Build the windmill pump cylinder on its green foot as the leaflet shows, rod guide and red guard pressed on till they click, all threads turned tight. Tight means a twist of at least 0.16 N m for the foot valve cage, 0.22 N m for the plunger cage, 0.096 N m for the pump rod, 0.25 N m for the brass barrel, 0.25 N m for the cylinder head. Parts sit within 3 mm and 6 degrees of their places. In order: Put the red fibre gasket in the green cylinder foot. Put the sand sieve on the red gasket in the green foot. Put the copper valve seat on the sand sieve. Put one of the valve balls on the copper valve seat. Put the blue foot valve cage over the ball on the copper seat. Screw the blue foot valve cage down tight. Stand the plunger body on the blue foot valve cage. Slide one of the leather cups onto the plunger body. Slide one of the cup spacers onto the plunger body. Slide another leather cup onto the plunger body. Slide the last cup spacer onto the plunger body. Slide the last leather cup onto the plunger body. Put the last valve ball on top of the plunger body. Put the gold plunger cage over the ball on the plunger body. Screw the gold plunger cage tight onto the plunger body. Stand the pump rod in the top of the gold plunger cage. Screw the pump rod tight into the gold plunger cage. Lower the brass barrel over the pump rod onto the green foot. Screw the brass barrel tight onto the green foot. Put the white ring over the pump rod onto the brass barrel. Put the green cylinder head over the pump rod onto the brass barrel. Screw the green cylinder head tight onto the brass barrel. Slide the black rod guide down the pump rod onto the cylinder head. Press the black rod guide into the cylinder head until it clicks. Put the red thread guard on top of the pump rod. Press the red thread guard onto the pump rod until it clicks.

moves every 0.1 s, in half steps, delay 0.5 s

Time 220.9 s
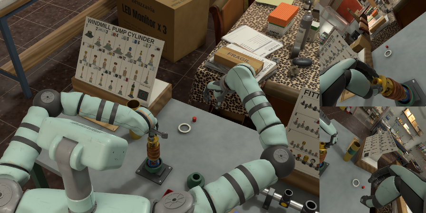C544 R547722489500600500444500583033t513517604i520562606m505562605e579697403 L493749473499600500471499404013t515473604i520447605m505448605e412689453

L500498498498604500500
L498498498500604498500t498490497
L498498498500604498500
L498498496500596500500
L498498496500560500500
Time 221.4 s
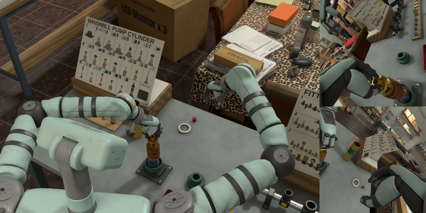C544 R547722489500600500444500583033t513517604i520562606m505562605e579697402 L492749473499600500404499473013t515473604i520447605m505448605e397706458

L498498496502520500500
hold
hold
hold
L498498498500490500500t498492498i499504499m500503499
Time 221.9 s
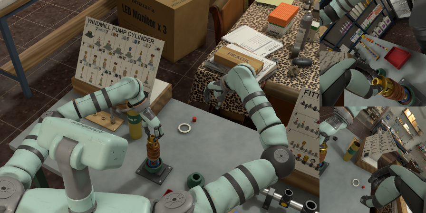C544 R547722489500600500444500583033t513517604i520562606m505562605e579697402 L493749474500600499418501558013t514473604i520447605m505448605e414714455

L498498498500474500500t499497500i500501500m500501500
L496498498500442502500t500501500i500499500m500499500
L494498498500414500500i500498500m500499500
L496498498500402498500t501501500i500498500m500498500
L496496496500400498500t501502500i500497500m500498500
